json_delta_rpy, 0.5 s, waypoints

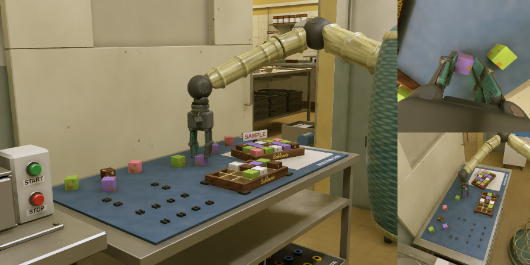R 796 -150 57, 0 -1 -100, 98 19 0, 36. Camera -27 1115 427, 54 -82 -19, -84 -55 -2

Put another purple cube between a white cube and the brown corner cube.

{"arm": {"position": {"x": -33.6, "y": 4.5, "z": 52.0}, "rotation": {"roll": 0.1, "pitch": 0.1, "yaw": -18.7}, "grip": 0.31}}
